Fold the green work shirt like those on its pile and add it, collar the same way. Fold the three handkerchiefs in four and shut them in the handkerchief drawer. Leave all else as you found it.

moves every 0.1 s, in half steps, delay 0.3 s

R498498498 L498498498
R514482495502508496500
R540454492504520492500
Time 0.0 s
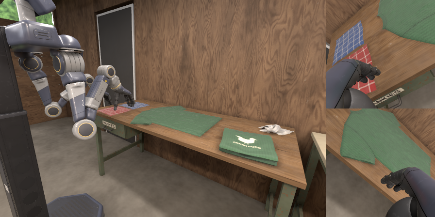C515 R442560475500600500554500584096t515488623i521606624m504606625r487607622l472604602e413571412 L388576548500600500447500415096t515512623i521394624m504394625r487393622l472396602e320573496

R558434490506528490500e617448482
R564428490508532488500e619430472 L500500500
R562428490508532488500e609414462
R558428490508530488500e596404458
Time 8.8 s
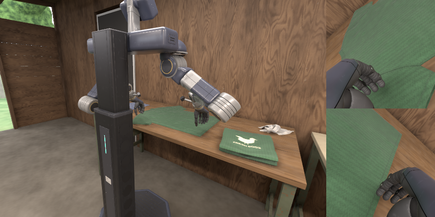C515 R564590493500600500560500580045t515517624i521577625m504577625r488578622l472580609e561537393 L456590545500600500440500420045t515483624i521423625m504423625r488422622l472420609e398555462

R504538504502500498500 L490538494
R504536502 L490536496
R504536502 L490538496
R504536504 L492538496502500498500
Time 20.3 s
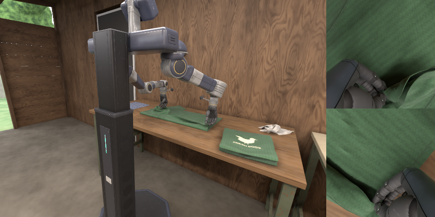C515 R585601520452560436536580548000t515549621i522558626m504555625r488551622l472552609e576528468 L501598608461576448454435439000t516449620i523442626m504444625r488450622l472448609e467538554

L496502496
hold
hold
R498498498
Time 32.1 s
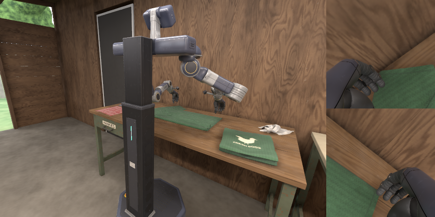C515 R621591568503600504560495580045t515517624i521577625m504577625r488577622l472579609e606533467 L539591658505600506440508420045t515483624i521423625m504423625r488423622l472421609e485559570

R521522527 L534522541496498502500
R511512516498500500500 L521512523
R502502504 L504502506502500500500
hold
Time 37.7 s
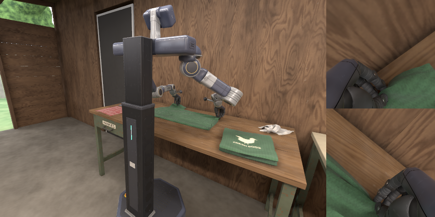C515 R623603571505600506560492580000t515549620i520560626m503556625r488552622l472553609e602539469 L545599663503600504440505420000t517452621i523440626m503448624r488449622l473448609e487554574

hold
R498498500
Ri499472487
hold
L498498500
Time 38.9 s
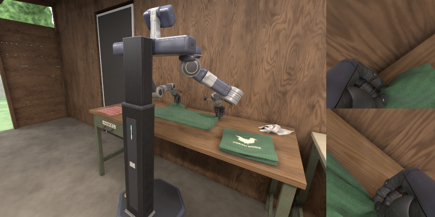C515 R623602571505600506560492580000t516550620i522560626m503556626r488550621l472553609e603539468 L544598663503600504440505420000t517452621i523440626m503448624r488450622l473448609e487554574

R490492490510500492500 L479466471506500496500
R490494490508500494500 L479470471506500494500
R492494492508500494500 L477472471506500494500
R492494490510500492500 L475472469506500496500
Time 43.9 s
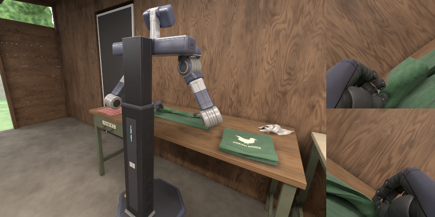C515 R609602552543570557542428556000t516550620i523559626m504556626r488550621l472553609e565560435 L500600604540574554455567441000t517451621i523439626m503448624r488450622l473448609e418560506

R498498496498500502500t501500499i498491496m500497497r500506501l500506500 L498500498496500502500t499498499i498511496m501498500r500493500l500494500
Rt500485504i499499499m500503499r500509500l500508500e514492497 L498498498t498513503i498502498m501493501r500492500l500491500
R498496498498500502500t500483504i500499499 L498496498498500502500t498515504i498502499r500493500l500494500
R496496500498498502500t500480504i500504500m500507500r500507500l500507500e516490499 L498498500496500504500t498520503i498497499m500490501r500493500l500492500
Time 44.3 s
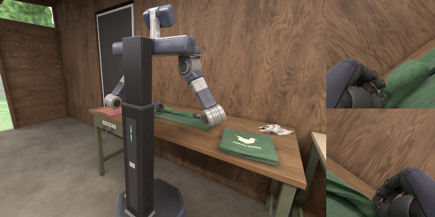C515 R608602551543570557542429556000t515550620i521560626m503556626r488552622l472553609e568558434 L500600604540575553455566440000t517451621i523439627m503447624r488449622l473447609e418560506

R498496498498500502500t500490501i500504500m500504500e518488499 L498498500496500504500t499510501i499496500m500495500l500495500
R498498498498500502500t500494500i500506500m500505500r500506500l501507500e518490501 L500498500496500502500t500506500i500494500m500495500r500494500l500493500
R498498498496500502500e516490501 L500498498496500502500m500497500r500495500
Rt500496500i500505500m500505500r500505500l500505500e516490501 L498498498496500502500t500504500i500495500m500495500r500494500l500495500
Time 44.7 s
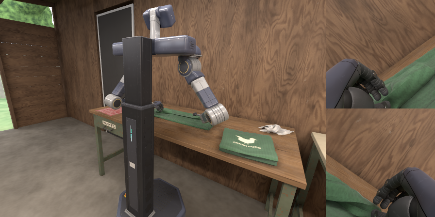C515 R608601551542572556543431558018t515529625i521562625m504563625r488562622l472564609e572556434 L500600604538578551453563438018t515470624i520439625m504437625r488438622l473436609e419560505

R498496498498500502500i500504500m500504500r500504500l500504500e516490501 L498498500496500502500i500496500l500496500
R496498498498500502500t500495500i500505500m500506500r500505500l500505500e518488501 L498498500498500504500t500505500i500495500m500495500r500495500l500495500
R496498498498500502500i500504500r500504500l500504500e518488503 L498498500498500504500t500504500i500496500
R498496498496500502500t500495500i500505500m500505500r500505500l500505500 L500498500496500502500t500505500i500495500m500495500r500495500l500495500
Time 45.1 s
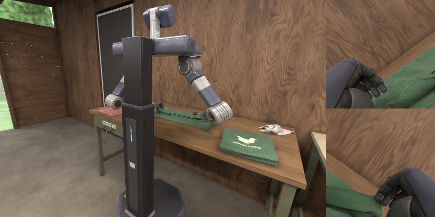C515 R608601550541574554544432559025t515526624i521567625m504567625r488567622l472569609e575553434 L500600604537580548452561436026t515473624i521433625m504433625r488432622l472430609e420560505

Rt500496500i500504500r500504500 L498498500496500502500t500504500
R498496498498500502500t500495500i500505500m500505500r500505500l500505500 L498498498496500502500t500505500i500495500m500495500r500495500l500495500
R498496496496500504500t500496500 L498498500496500504500t500504500
R496496494492500506500 L500498502488500510500
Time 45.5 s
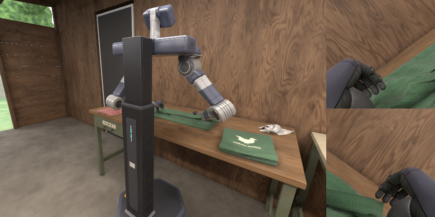C515 R607601550539576552545435561038t515521624i521573625m504573625r488574622l473576609e578552434 L500600604535582546451557434038t515479624i521427625m504427625r488426622l472424609e421560504

R492496492488500510500 L502496504477500517500
R490498490484500511500 L502496506475500519500e539526517
R492498490484500511500 L500496506475500519500
R490496490484500511500 L498498502473500519500
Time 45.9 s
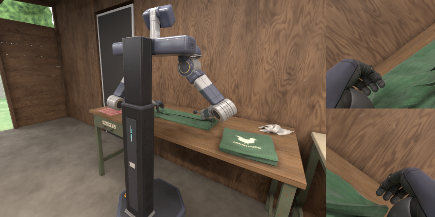C515 R607600549535580548548441564045t515517624i521577625m504577625r488577622l472579609e580550433 L500600604528588538447547429045t515483624i521424625m504423625r488423622l472421609e426563504

R488496488483500513500 L496498500475500517500
R489498486481500513500 L492500496477500517500
R489498486481500513500 L488500492477500517500
R489500486481500513500 L487500485477500515500
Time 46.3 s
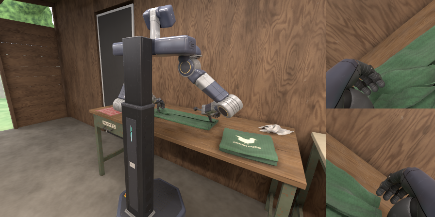C515 R605600546529588538553452570045t515517624i521577625m504577625r488577622l472579609e588542434 L500599604516596522442527423045t515483624i521423625m504423625r488423622l472421609e434569510

R489500486481500513500 L483502481479500515500
R487498485484500511500 L481504477481500513500
R487500483484500511500 L479506475484500511500
R485500481484500511500 L475506473486500511500
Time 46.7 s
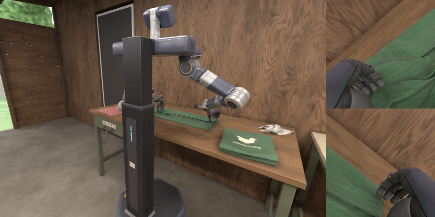C515 R602601543518595524557470577045t515517624i521577625m504577625r488577622l472579609e597533438 L496600601503600504440505420045t515483624i521423625m504423625r488423622l472421609e439572516

R485500481486500511500 L475506471488500510500
R485500481486500511500 L473506467490500508500
R485498481488500510500e519464517 L471506465492500506500
R487496481490500508500 L471504465
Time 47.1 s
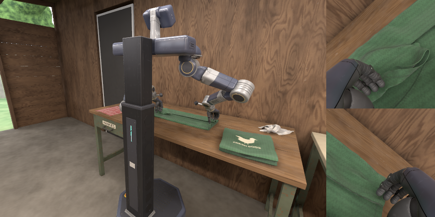C515 R599601539510599514559483579045t515517624i521577625m504577625r488577622l472579609e603525442 L492601596495600494440492420045t515483624i521423625m504423625r488423622l472421609e439572516

R485494481490500506500 L471502465498500502500
R485490481492500506500 L471498465
R487488483494500506500 L473494467
R489482486496500504500 L477488471500502498500
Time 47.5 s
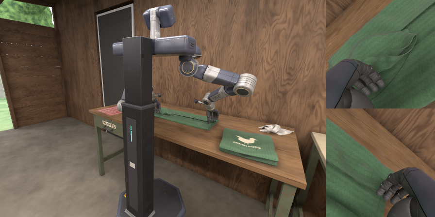C515 R596601535503600505560494580045t515517624i521577625m504577625r488577622l472579609e606518444 L486602588492599489441486421045t515483624i521423625m504423625r488423622l472421609e434568510

R491476486496500502500 L479480475
R490470488 L481474479502500498500
R490466490 L485468483504498498500
R492462492 L487462485504500498500
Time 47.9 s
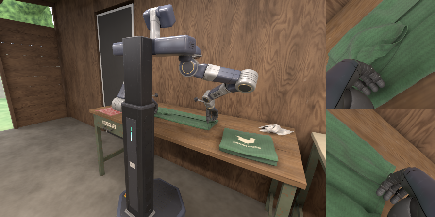C515 R593598531500600500560500580045t515517624i521577625m504577625r488577622l472579609e607513443 L481600581492599489440486421045t515483624i521423625m504423625r488423622l472421609e429563503

R492458492e502462500 L488458488502500498500
R492456494 L490456490502500496500
R494458496 L490458492
R496474496 L492474496502500498500
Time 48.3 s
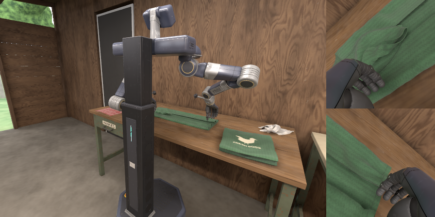C515 R592590529500600500560500580045t515517624i521577625m504577625r488577622l472579609e607507442 L478593578493599492440489420045t515483624i521423625m504423625r488423622l472421609e427560499

hold
hold
L500500500
hold
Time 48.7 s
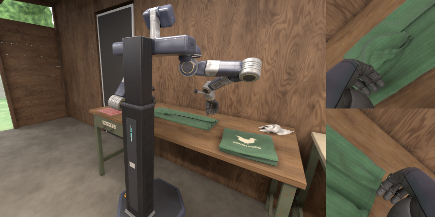C515 R591583528500600500560501580045t515517624i521577625m504577625r488577622l472579609e607501441 L476586577495600493440492420045t515483624i521423625m504423625r488423622l472421609e427560498

hold
R494500496502492498500 L538496501500506500500
R492500490502486498500 L580494503502512498500
R492502488500482500500 L596492504504514496500
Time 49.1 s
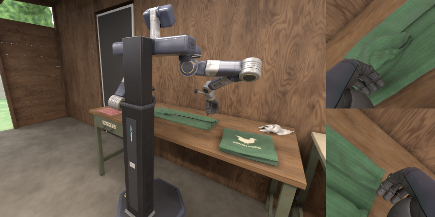C515 R591583528500600500560501580045t515517624i521577625m504577625r488577622l472579609e607502441 L477586577495600493440491420045t515483624i521423625m504423625r488423622l472421609e427560498

R492502490500482500500 L596492504504514496500
R490502488500482500500 L594494504502514496500
R488502488502482500500 L592494503502516496500
R490502488502482500500 L592492503502516496500
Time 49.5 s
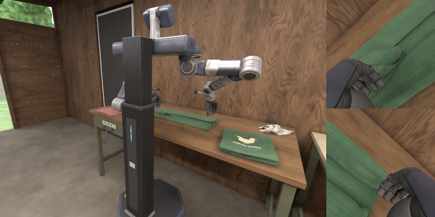C515 R590584526500600500551500586045t515517624i521577625m504577625r488577622l472579609e605498438 L493585577496600495434494425045t515483624i521423625m504423625r488423622l472421609e433569513

R490500488500482500500 L594490504502514496500
R490502488500482500500 L594492504504514496500
R490502490500482500500 L592494503504514496500
R490502490500482500500 L592492503502514496500
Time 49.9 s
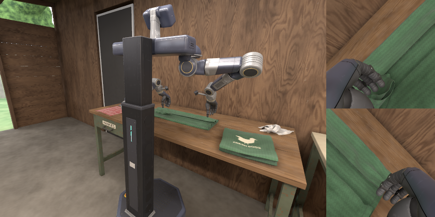C515 R588584523500600501537499593045t515517624i521577625m504577625r488577622l472579609e604494435 L517583579498600497425497434045t515483624i521423625m504423625r488423622l472421609e445574528

R490502490502482500500 L592492503502514496500
R490502488502482500500 L592492505502514496500
R490502488500482500500 L592494501502514496500
R492506492500484500500 L591504487502516496500
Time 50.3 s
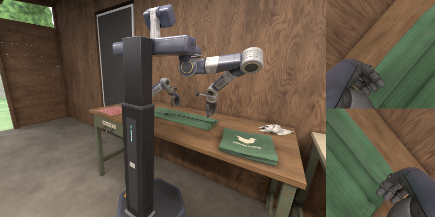C515 R586585522500600501525499597045t515517624i521577625m504577625r488577622l472579609e603490435 L536582579499600499419499442045t515483624i521423625m504423625r488423622l472421609e460575539

R494510496500486500500 L589514473502516496500
R494512498500488500500 L587518465500516498500
R496512496500488500500 L585520463500518498500
R496512496500488500500 L585520465500518498500
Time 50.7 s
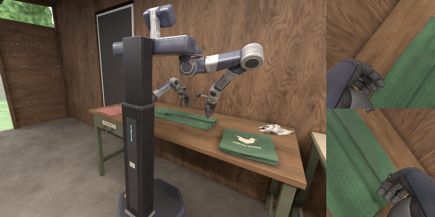C515 R585587520500600502511498599045t515517624i521577625m504577625r488577622l472579609e603486436 L560583577501600501412501453045t515483624i521423625m504423625r488423622l472421609e472572545

R494512496500488498500 L587520467500518498500
R494512496500486500500 L587520465500518498500
R494512496500486500500 L587520465500516498500
R496510498500488500500 L587520465500516498500
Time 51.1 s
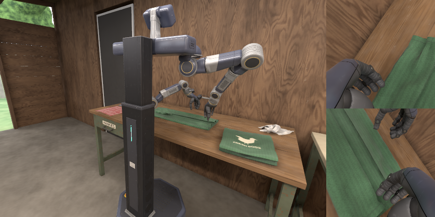C515 R585590519500600502502498600045t515517624i521577625m504577625r488577622l472579609e604487437 L580587569501600501406501466045t515483624i521423625m504423625r488423622l472421609e484567549

R494512498500488500500 L585520465500518498500
R494512496500488500500 L585520465500518498500
R496510496500488500500 L581518467500516498500
R496506498 L549510480500510498500
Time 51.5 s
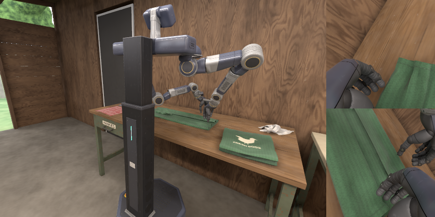C515 R584592518500600502493498600045t515517624i521577625m504577625r488577622l472579609e605486440 L597591563501600501403501476045t515483624i521423625m504423625r488423622l472421609e498559550

hold
L496500500
hold
L496500500
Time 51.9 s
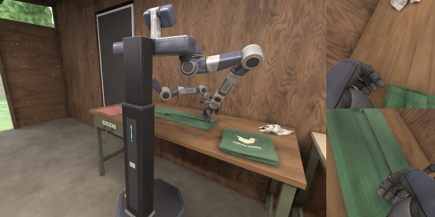C515 R584595518499600502486498599045t515517624i521577625m504577625r488577622l472579609e606487442 L611594557501600501401501486045t515483624i521423625m504423625r488423622l472421609e507551550

hold
L498502500
hold
hold
